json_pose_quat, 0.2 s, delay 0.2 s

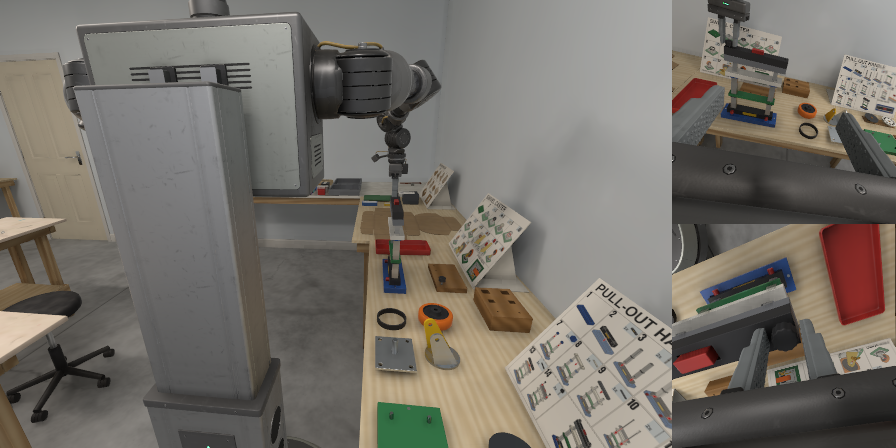R 650 -375 1080, 0 0 -100, 99 -12 0, 31. L 469 72 1182, 0 -99 -16, -100 0 0, 110. Base. Camera -523 -279 1353, 94 11 -33, 11 -99 -2
{"right": {"position": [0.650, -0.375, 1.080], "rotation": [0.002, 0.750, 0.662, 0.001], "gripper": 0.031}, "left": {"position": [0.469, 0.072, 1.182], "rotation": [0.459, 0.538, -0.537, 0.461], "gripper": 0.110}, "base": [0.000, 0.000, 0.000]}

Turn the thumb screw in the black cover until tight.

{"right": {"rotation": [0.002, 0.736, 0.677, 0.001], "gripper": 0.000}}
